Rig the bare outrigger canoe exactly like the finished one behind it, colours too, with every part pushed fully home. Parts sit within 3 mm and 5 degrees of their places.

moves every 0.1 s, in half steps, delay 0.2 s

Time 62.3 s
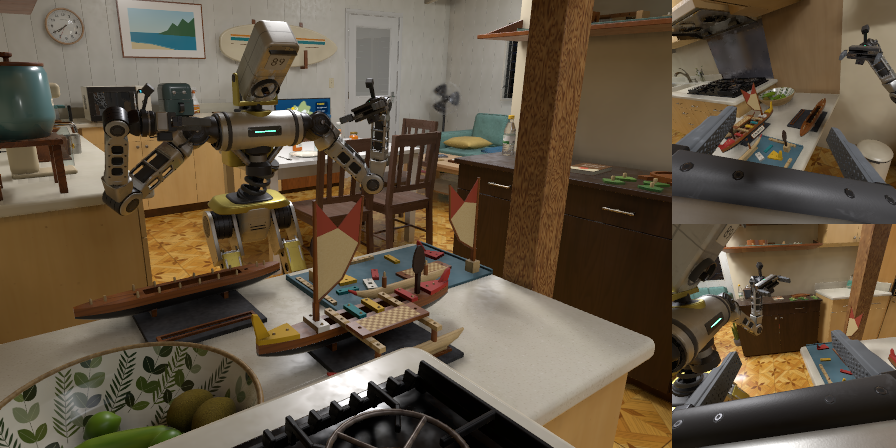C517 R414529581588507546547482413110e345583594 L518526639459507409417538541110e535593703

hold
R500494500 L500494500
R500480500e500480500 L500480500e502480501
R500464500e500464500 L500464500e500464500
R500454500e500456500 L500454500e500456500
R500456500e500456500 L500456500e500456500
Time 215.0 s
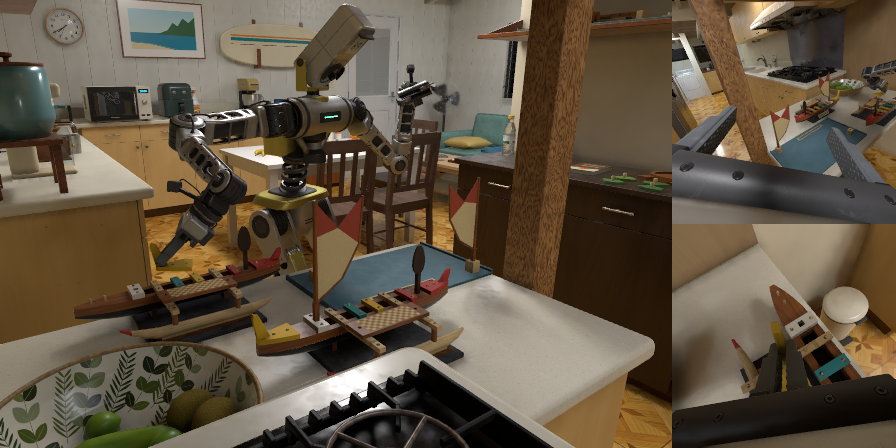C517 R405593490432571482474500597007e408532558 L571514674501507400408538501110e560581738

R396508468499472502500
R402516471498474499500
R410522478498478499500
R426528485500484500500
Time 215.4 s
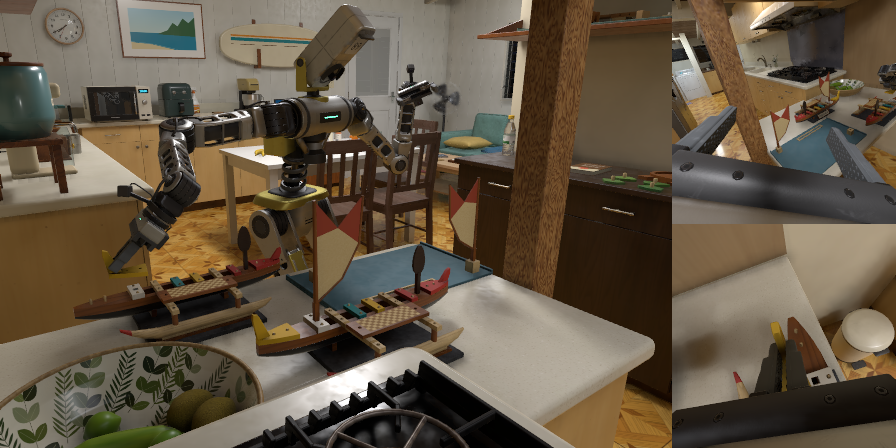C517 R383594483437571468454499589007e399536567 L571514674501506400408538501110e561581738

R445534488500488500500
R469534490
R485528494e509510491
R495514497
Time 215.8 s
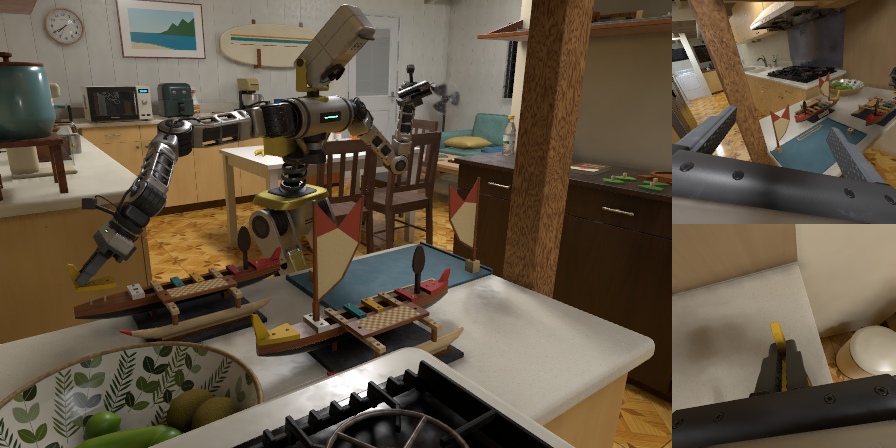C517 R368601480441571461444500583007e396536569 L571514674501507400408538501110e560581738

hold
hold
hold
R500506500
R500510500
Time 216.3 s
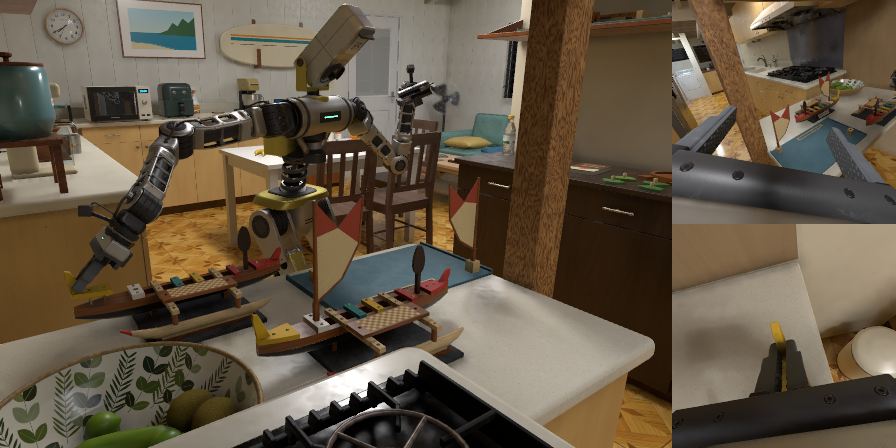C517 R367603479441571461444500583007e398538568 L571514674501507400408538501110e560581738

R501508498
R501506498
R500506500
R500506500
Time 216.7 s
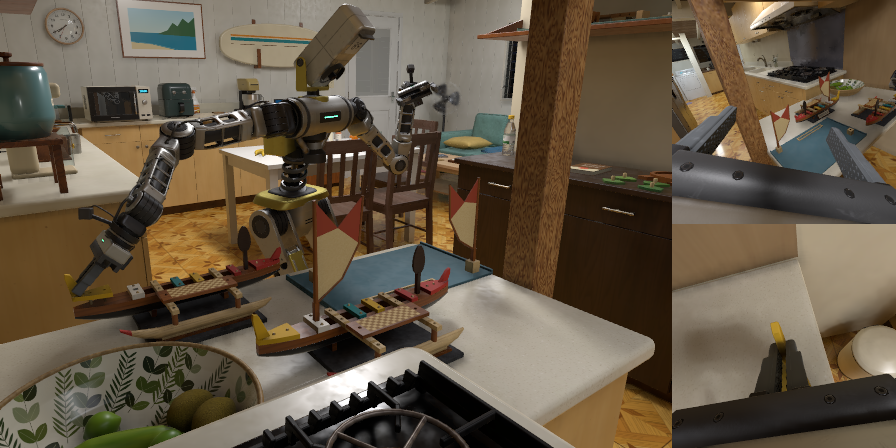C517 R367605479441571461444500583007e398538567 L571514674501507400408538501110e560581738

R500508500
R500508500
R500512500
R500516500
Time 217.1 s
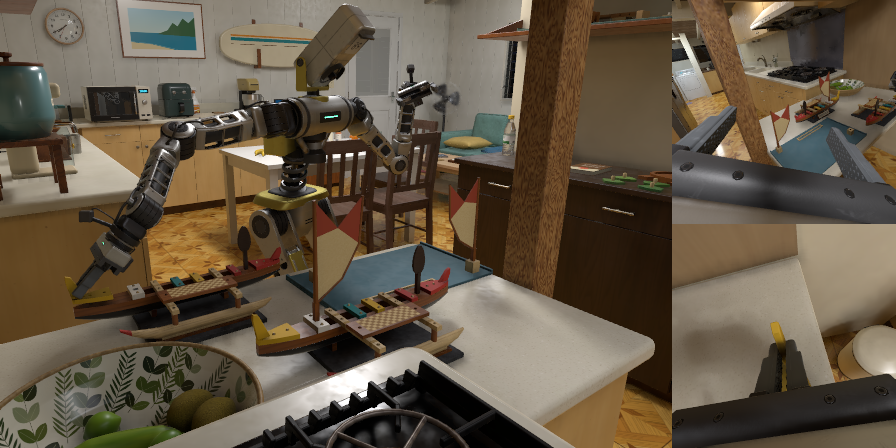C517 R367607479441571461444500583007e399538567 L571514674501507400408538501110e560581738

R502514501
R502510501501500498500
hold
hold
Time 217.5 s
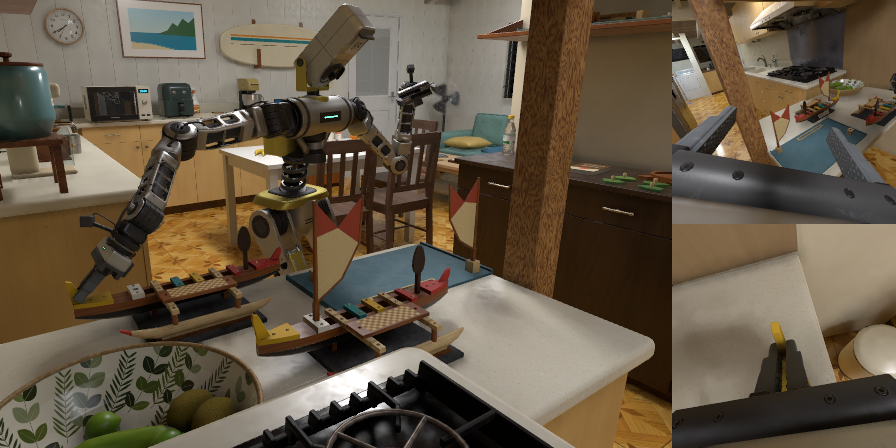C517 R367609479441570460444500583007e400538565 L571514674501507400408538501110e560581738

hold
R501506503501500498512
hold
R502506501
hold
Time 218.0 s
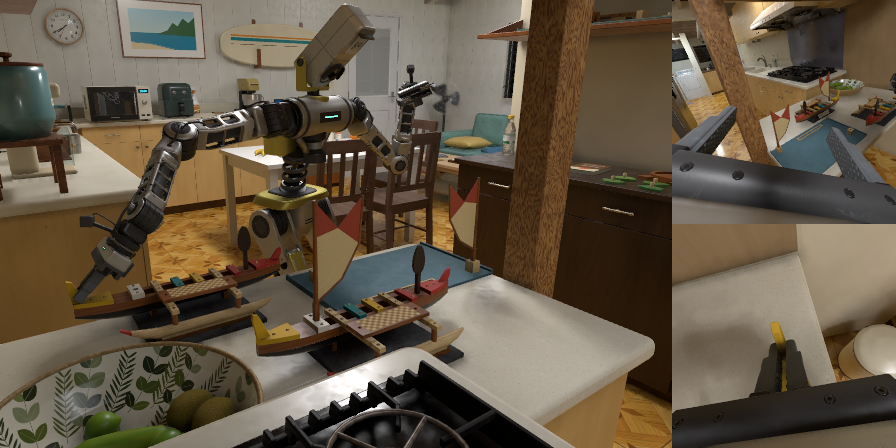C517 R367609479441571460444500583009e400538565 L571514674501506400408538501110e560581738

R502498501
R505488503
R508474507
R510462508
